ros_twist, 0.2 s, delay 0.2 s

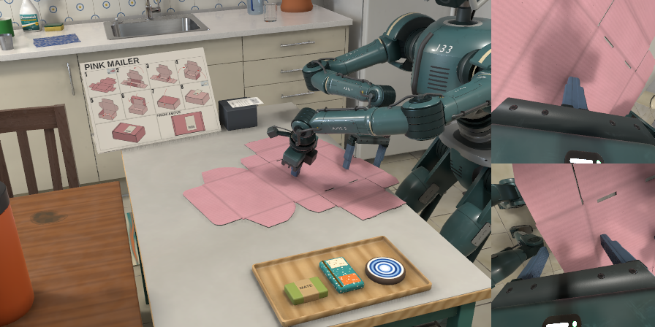R 321 18 810, 24 2 -97, 96 15 24, 99. L 522 6 818, -3 -46 -89, -76 -56 32, 0. Base. Camera 1000 1309 1515, -22 -87 -43, -96 27 -4

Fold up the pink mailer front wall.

right_twist: {linear: {x: 0.000, y: 0.000, z: 0.000}, angular: {x: 0.00, y: 0.00, z: 0.00}}
right_gripper: {position: 0.099}
left_twist: {linear: {x: -0.017, y: 0.006, z: -0.002}, angular: {x: 0.00, y: 0.00, z: 0.00}}
left_gripper: {position: 0.000}
cmd_vel: {linear: {x: 0.000, y: 0.000}, angular: {z: 0.00}}
